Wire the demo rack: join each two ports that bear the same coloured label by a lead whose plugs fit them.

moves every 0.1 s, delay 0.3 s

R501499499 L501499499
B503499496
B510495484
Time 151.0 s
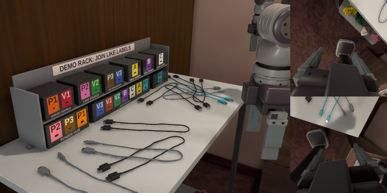C523 R624572550500600501506499600094e645465506 L563577370500600499506501600094e611468373

L500500500 B519490469
B528486456
B536482445
B541479437
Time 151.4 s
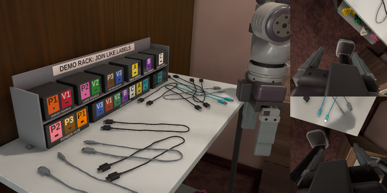C523 R626572552500600501509499600094e645465508 L560576375500600500510500600094e608468375

B543477432
B543476430
B542477433
B538480439
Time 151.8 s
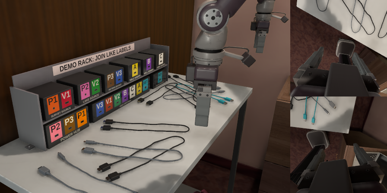C523 R632572567500600501524499597094e646465521 L540577401500600500524500597094e587468396

B532483448
B525487460
B517492474
B507497488
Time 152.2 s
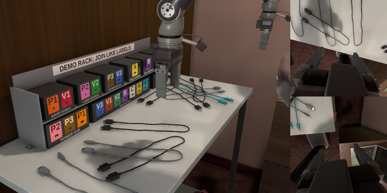C523 R646573586500600500543499590094e649465536 L522577442500600499544501590094e567468426

hold
hold
hold
hold
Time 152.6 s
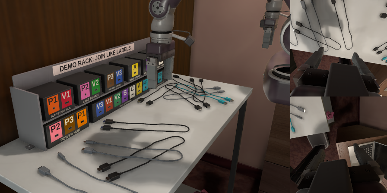C523 R653573592500600500551500586094e652465542 L516577460500600499552501586094e560468440

hold
hold
hold
hold
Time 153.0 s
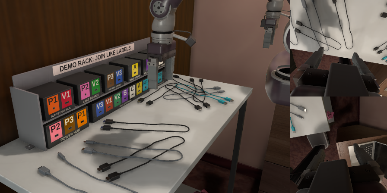C523 R653572591500600501551499586094e652465543 L517576459500600499551501586094e560468440

hold
R492496493500500500460 L493506503500500500460
R480492487500499500460 L484514508500500500460
R467486479501497502460 L473523512502497502460
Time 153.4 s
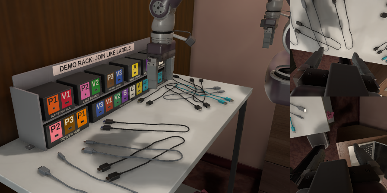C523 R653572591500600501551499586094e652465543 L517576459500600499551501586094e560468440

R457482472502495504476 L465529515503494505478
R453481468503492507500 L462531516504491508500
R453480467504490509500 L462531517505489510500
R454480468503489509500 L463531517505488511500
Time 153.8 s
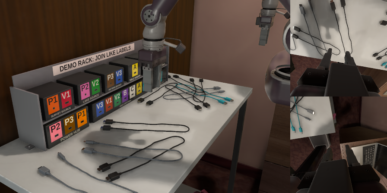C523 R642568585499600502548499587031e649462537 L508584464498600501549500587032e553474443

R455481469502489510500 L463530517505488512500
R459483472502489510500 L462530518505488512500
R465485476502489510500 L463530518504488512500
R473488482501490509500 L466526516503488512500
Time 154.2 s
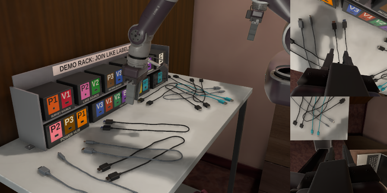C523 R624561573489599506537498593030e645456521 L493597470486599504536501593032e543488448

R482492487500492507500e501497493 L471521514503489512500
R492495493e500498498 L479515510502491510500
R499498498500499502500e499499500 L486509506501493508500
Re499500501 L492503503501495505500
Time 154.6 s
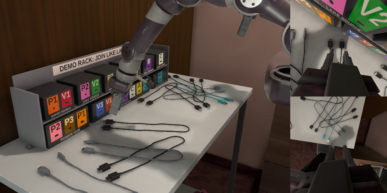C523 R607554561474596506521499598030e646454511 L475611478467594505516500599032e537505453

L497500501501498503500
hold
hold
L501499500
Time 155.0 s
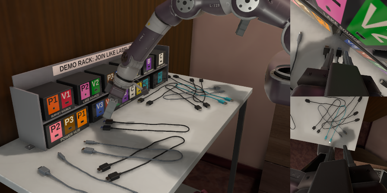C523 R606554561471596506519500598030e647453510 L469615481459591503507500600032e537514456

hold
hold
hold
hold
R501498498 L501498498
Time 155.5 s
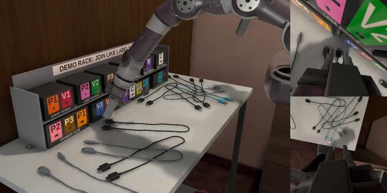C523 R606554560471596506519500598030e647453510 L469616481458591503507500600032e537514456

hold
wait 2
L504505501500499500500
L506512502
L505514501500499500500
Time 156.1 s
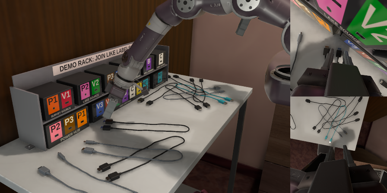C523 R606553560471596506519500598030e647453510 L469615481458591503507500600032e537514456

L502512500
L501510499
L500506499
L500503499
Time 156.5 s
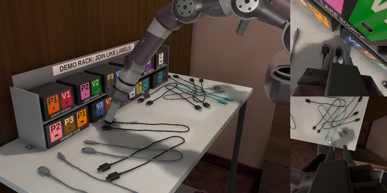C523 R606553560471596506519500598030e647453510 L471620482458591503506500600032e537517457

hold
hold
hold
L501501499500500500468
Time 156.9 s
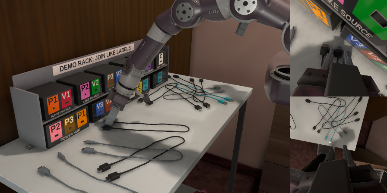C523 R606553560471596506519500598030e647453510 L470623482458591503505500600032e537520457

hold
hold
hold
hold
hold
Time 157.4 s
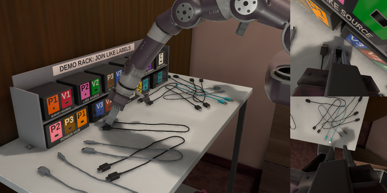C523 R606553560471596506519500598030e647453510 L470623482458591502506500600019e537520457

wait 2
L501495500
L502489500500500499500
L502486499499502497500
R502499499 L503487498499504495500
L504488498500505494500
L504487499500506493500
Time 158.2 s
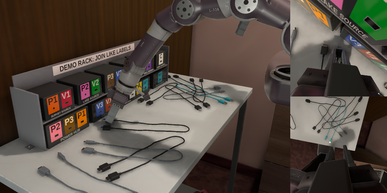C523 R606553560471596506519500598030e647453510 L471620482459591502506500600019e537518457

L509487498498512490500
L513489498498519489500
L504496504500522497500
L492504511504522507500
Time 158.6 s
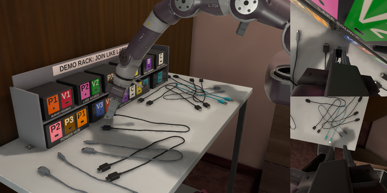C523 R606553560471596506519500598030e647453510 L472615481468595505515500599019e535513456

L489507511506517512500
L491505507506511511500
L495501503504506507500
L498500501
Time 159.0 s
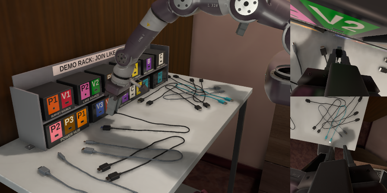C523 R606553560471596506519500598030e647453510 L472615484471594515545499589019e534511454

L500500500500501501500
hold
hold
hold
